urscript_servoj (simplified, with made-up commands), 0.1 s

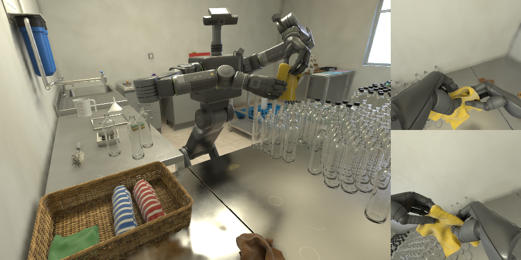R joints 85 62 -80 127 38 -30 135, 468 -74 444, 19 94 -27, 98 -19 0, 0, tips 15 44 122, 22 56 126, 5 55 125, -13 51 122, -27 53 109. L joints 116 26 -85 99 85 -68 86, 471 -42 500, -2 -46 -89, -100 5 0, 7, tips 15 -38 123, 21 -60 125, 4 -62 125, -13 -61 122, -28 -62 109. Torso joints 364. Base. Camera 946 -805 604, -77 51 -38, 57 82 -4
right: servoj([1.4900, 1.0881, -1.4048, 2.2222, 0.6704, -0.5219, 2.3482])
right: rq_move(255)
right: set_thumb([0.015, 0.044, 0.122])
right: set_index([0.022, 0.056, 0.126])
right: set_middle([0.005, 0.055, 0.125])
right: set_ring([-0.013, 0.051, 0.122])
right: set_little([-0.027, 0.053, 0.109])
left: servoj([2.0169, 0.4579, -1.4817, 1.7307, 1.4787, -1.1902, 1.4981])
left: rq_move(235)
left: set_thumb([0.015, -0.038, 0.123])
left: set_index([0.021, -0.060, 0.125])
left: set_middle([0.004, -0.062, 0.125])
left: set_ring([-0.013, -0.061, 0.122])
left: set_little([-0.028, -0.062, 0.109])
set_torso([0.364])
set_base([0.000, 0.000, 0.0000])

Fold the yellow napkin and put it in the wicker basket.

right: servoj([1.5157, 1.0912, -1.4219, 2.2181, 0.7106, -0.5276, 2.3162])
right: set_thumb([0.019, 0.069, 0.110])
right: set_index([0.020, 0.038, 0.118])
right: set_middle([0.005, 0.048, 0.121])
right: set_ring([-0.013, 0.050, 0.122])
right: set_little([-0.027, 0.052, 0.109])
left: servoj([2.0278, 0.4656, -1.4674, 1.7107, 1.5040, -1.2060, 1.4687])
left: rq_move(187)
left: set_thumb([0.014, -0.024, 0.124])
left: set_index([0.021, -0.069, 0.125])
left: set_middle([0.004, -0.068, 0.125])
left: set_ring([-0.013, -0.069, 0.122])
left: set_little([-0.028, -0.070, 0.109])
